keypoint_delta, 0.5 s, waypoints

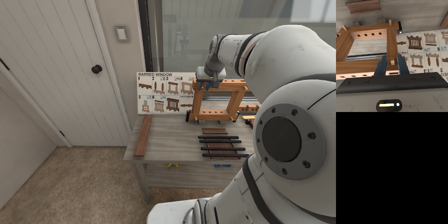R 178 264 531, 1 87 49, -100 0 2, 26. Base. Camera 1312, 0 62 79, 100 0 0

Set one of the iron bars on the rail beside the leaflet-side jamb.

R500374500 B500500500
